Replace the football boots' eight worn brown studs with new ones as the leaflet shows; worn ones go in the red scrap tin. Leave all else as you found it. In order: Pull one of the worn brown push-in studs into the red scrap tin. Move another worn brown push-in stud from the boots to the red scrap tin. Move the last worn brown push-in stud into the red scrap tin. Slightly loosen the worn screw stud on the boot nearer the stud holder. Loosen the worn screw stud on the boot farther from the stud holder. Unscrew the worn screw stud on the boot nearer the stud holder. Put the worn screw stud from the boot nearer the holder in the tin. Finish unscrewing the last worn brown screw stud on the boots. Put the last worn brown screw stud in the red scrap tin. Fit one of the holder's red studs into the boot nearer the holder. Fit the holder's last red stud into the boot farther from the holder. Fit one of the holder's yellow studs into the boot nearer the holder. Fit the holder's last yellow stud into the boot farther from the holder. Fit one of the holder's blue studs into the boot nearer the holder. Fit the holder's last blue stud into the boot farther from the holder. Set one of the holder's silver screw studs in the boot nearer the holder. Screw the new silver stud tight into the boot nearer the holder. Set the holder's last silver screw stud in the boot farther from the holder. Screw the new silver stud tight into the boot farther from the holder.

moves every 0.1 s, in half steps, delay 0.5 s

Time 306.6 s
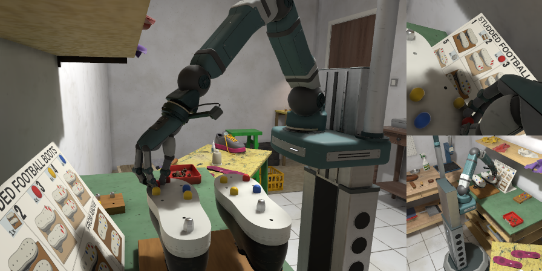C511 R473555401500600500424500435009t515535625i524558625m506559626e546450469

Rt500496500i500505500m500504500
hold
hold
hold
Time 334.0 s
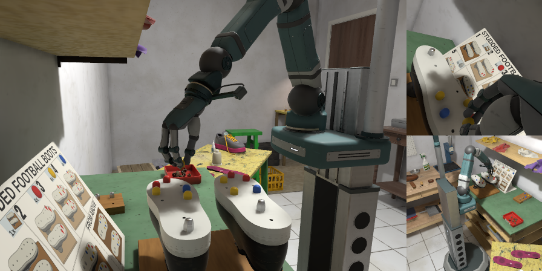C511 R487546405500600500427500432009t516535624i523558625m506559625e557441476

R499510502t499509497i500496499m500496499
R499506502
R500504500
hold
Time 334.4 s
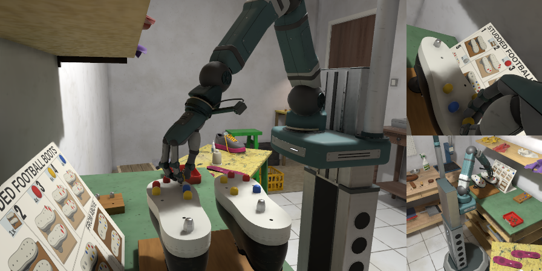C511 R487553404500600500427500432009t516535624i523558625m506559625e554444473

hold
Rt501506498i499498499m500496498
Rt500502500i500499500m500499500
Rt500499500i500501500m500501500
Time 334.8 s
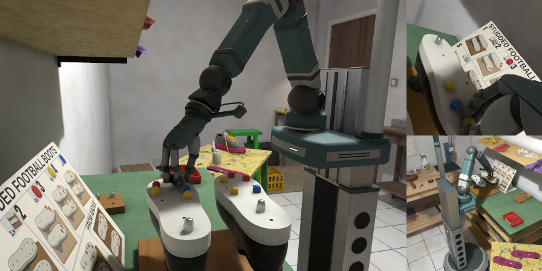C511 R486555404500600500427500432009t515535624i524557625m506560625e553444472

Rt500497500i500503500m500504500
Rt500495500i500505500m500505500
Rt501494500i500508500m500505500
Rt501497500i500506500m500503500
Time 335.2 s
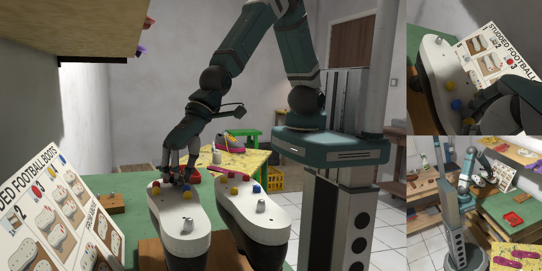C511 R487555404500600500427500432009t514535624i524557625m506560625e553445472

hold
hold
R499492502
R499484502m500499500
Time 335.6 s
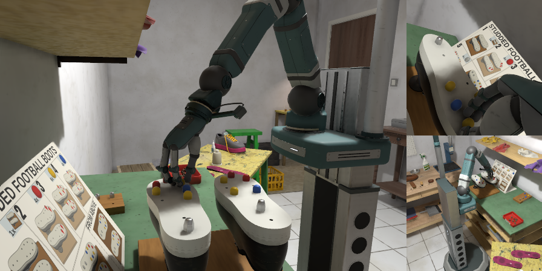C511 R487555404500600500427500432018t514530624i524561625m506564626e553445472

R500478500
R500480500
R500486500500500500500
hold
hold
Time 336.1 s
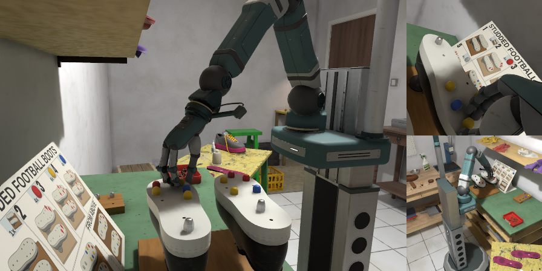C511 R487555404500600500427500432023t515528624i524566625m506566625e554444472

hold
Rt500504501i500496501m500495500
hold
Rt500504500i500495500m500494500
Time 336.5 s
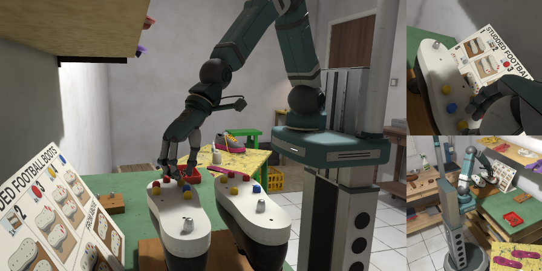C511 R487551404500600500427500432023t515528624i524566625m506565625e555443474

Rt500506500i500493500m500494500
Rt500506500i500493500m500494500
Rt500505500i500494500m500494500
Rt500506500i500493500m500494500
Rt500506500
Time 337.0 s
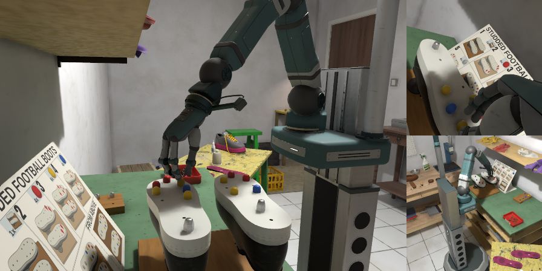C511 R487551404500600500427500432016t515531625i524563626m506561626e555443474

R498504499t500503499i499497499m500499499
R496508499t500505498i499495498m500497498
R496514499t501508497i499495498m500496498
R497518501t501510497m499495498
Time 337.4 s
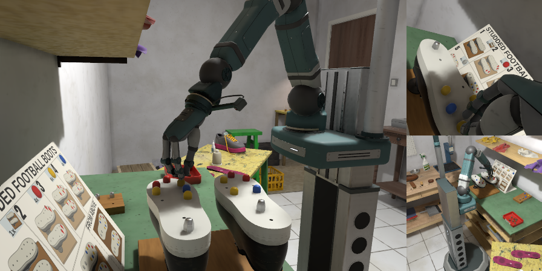C511 R487551404500600500427500432003t515537625i524555626m506554626e555443474

R499522502t501505499i500501500m500499500
R501528503t501508498i499500500m500498500
R499532502t502512496i499498499m500497499
Rt501510497i499497499
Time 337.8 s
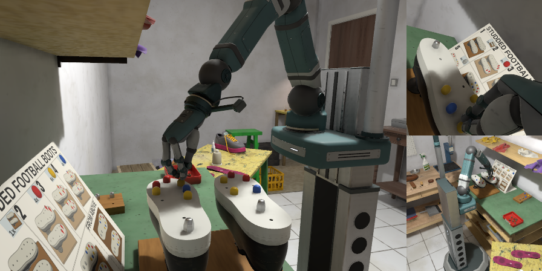C511 R486552404500600500427500432000t515541624i523548625m507551625e555443474

R502522501t501508497i500498499m500498500
R500506500
R502488501
R502466501i500500499
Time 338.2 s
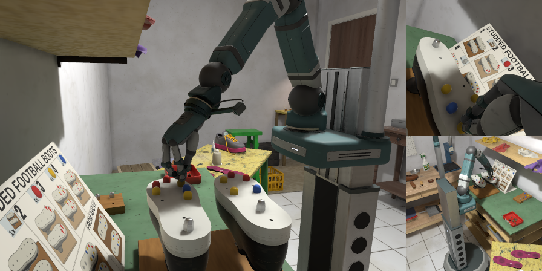C511 R486553404499600499427499432000t515541625i523548625m506549624e554444473

R501454503t501508498m499498499
R503458503
R501472503t501509498i499499500m499497499
Rt501508498i499500500m500498499
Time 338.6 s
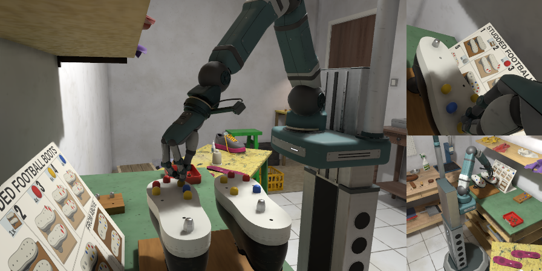C511 R486553404500600500427500432000t515541624i523547625m507549624e554444473

Rt501509497i499499499m500497499
Rt501508497
Rt501507498m500497499
Rt501503499i500499499m500499499
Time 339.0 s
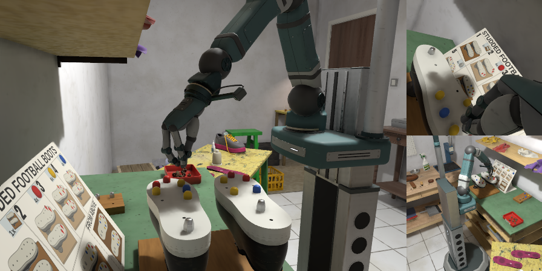C511 R486545405500600500427500432000t514541625i523547625m506549625e557442476

hold
hold
R487496515500504500500
R470492528500510500500t500499499i500501500m500502500
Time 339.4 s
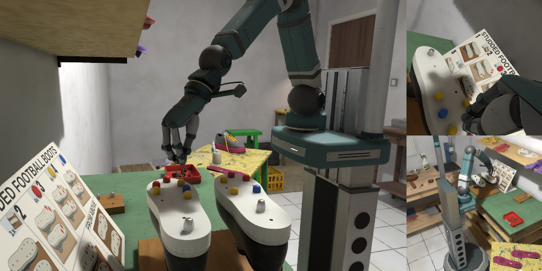C511 R486544405500600500427500432000t515542624i523550625m507550625e558441477

R448496540500514500500t500492500i500508501m500509501
R429506545500516500500t500487500i501513501m500514500
R416518549500518500500t500487500i500513500m500512500
R406526552500520500500
R403532556500520500500
R402536558500518500500
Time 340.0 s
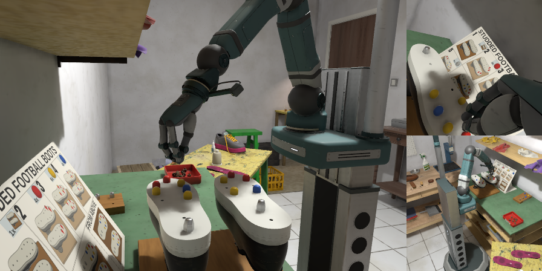C511 R484543407500600500425500434000t515542624i524551625m507551625e557441478

R404538558499516502500
R404540558499516502500
R406542559499516502500
R408544559500516500500
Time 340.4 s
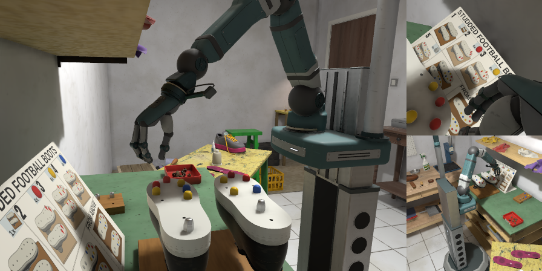C511 R468546417500600500417500444021t515529624i524565625m507565625e550444478

R410542560499516502500
R412542560499514502500
R413544563499514502500
R413546563500514500500
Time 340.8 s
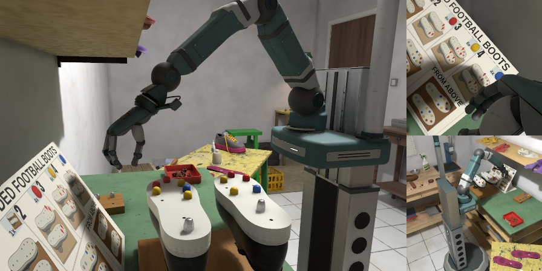C511 R448554428500600500411500455023t515528624i524566625m507565625e537452478

R415544564500514500500
R415544564499512502500
R415544565499512502500
R417544564499512502500
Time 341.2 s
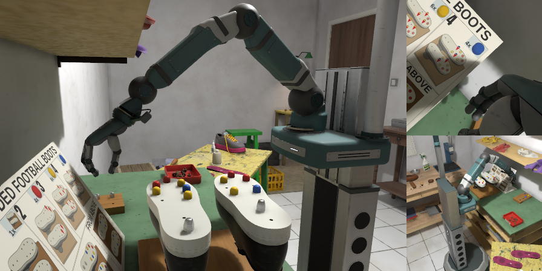C511 R430563440500600500406500466023t515528624i524566625m507565625e525462479

R426540556499510502500
R437534547499508502500
R451524535499506502500
R465518525499504502500
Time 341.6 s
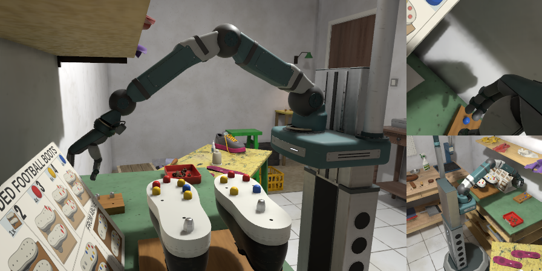C511 R412572453501600500403501475023t515528624i524566625m507565625e513476483

R481510513
R494502506
hold
hold
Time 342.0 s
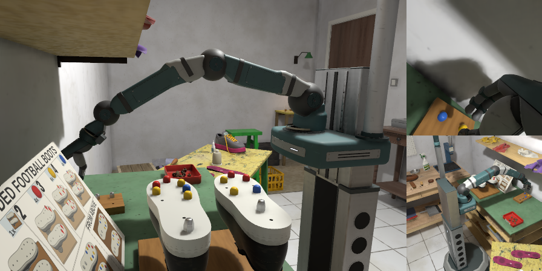C511 R397581465501600500402501483023t515528624i524566625m507565625e504493488

R500518500
R498538499
R498548499
R500544500
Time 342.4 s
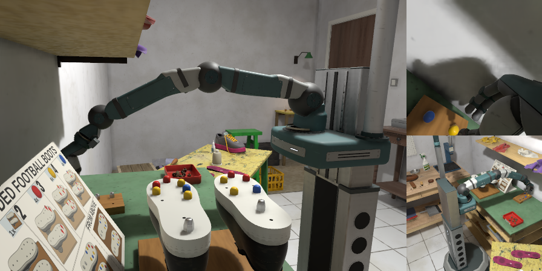C511 R392583468500600500401500485023t515528624i524566625m507565625e502500489

R500534500
R500526500
R500516500
R500506500
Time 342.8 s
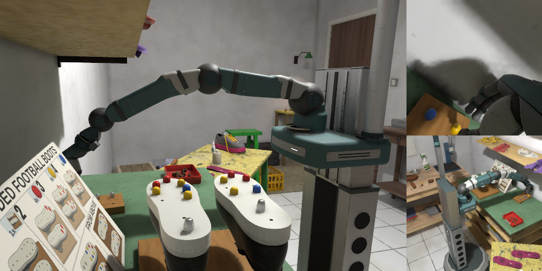C511 R392586468500600500401500485023t515528624i524566625m507565625e502503489

hold
hold
Rt500504500i500495500m500495500
hold
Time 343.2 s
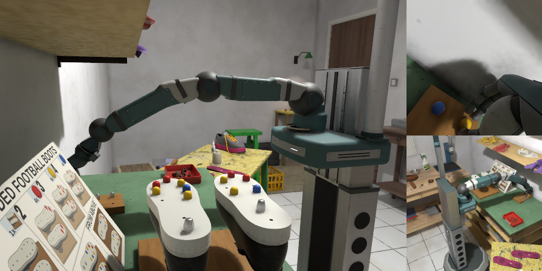C511 R392594468500600500401500485023t515528624i524566625m507565625e501509489

Ri500495500m500495500
Rt500503501i500495500m500495500
Ri500495500m500495500
Rt500503500i500495500m500499500
Rt500500499i500494500
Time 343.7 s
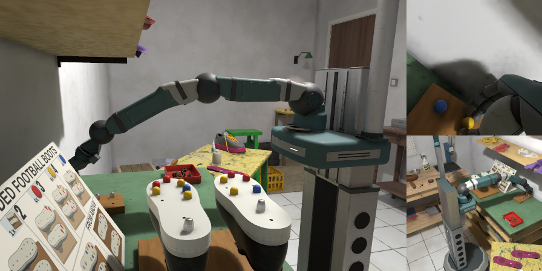C511 R392595468500600500401500485019t515529624i524564625m507563625e501509489

Rt500505498i499499499m499497498
Rt500509498i499497498m499494498
hold
R500498500i499497499
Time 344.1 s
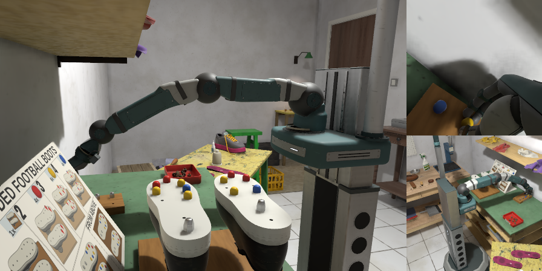C511 R392595468500600500401500485012t515532625i524558626m507559626e501509489

R500492500
R500482500
R500470500
R514466494
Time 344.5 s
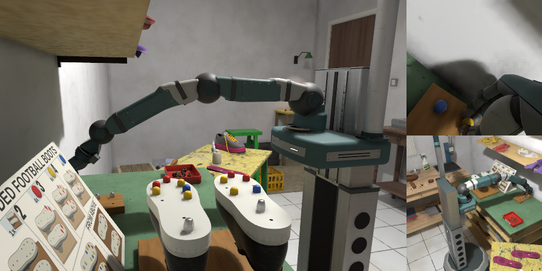C511 R392595468500600500401500485010t515533624i524557625m506558625e501509489

R538464485500496500500
R565460474500494500500
R582454465500492500500
R591452457501492498500i499496499
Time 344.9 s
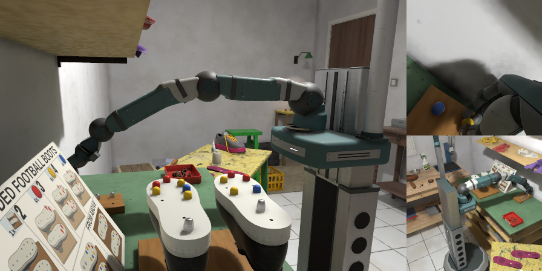C511 R392592468500600500401500485010t515533625i524557625m506558626e501508489

R592452455501490498500t500509497m500494497
R594452454501490498500t500510497i499495498
R594452454501488498500
R594454454501488498500
